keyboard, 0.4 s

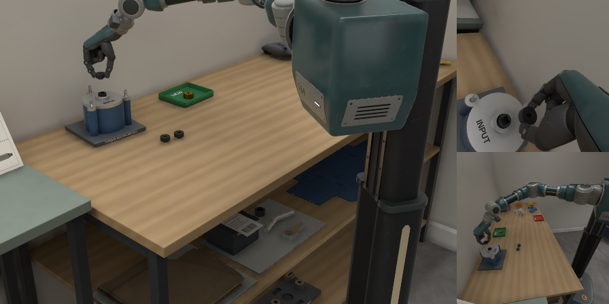R -350 563 1588, 0 100 0, -99 0 17, 11, tips 16 29 124, 16 65 126, 7 45 63, -10 43 56, -22 42 51. Base. Camera 731, 0 45 89, 100 -1 0

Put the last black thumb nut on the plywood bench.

> d70 f12 s53 e17 x11
